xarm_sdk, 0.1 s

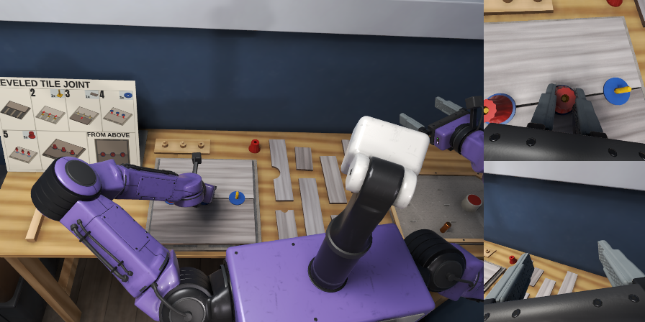R 416 -375 393, 94 16 -29, 22 -95 21, 94. L 482 164 66, 51 -26 -82, -45 -89 0, 26. Base. Camera -183 236 1048, 60 -16 -78, -19 -98 6
right.set_servo_cartesian([415.7, -375.3, 392.5, 144.6, -69.1, 46.9])
right.set_gripper_position(850)
left.set_servo_cartesian([482.2, 164.1, 65.5, 179.8, -35.0, -26.6])
left.set_gripper_position(237)
base.move(0.0, 0.0, 0.0)

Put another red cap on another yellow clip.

right.set_servo_cartesian([415.9, -375.1, 392.6, 144.6, -69.1, 46.9])
left.set_servo_cartesian([482.3, 164.1, 65.2, 179.7, -34.9, -26.6])
left.set_gripper_position(373)
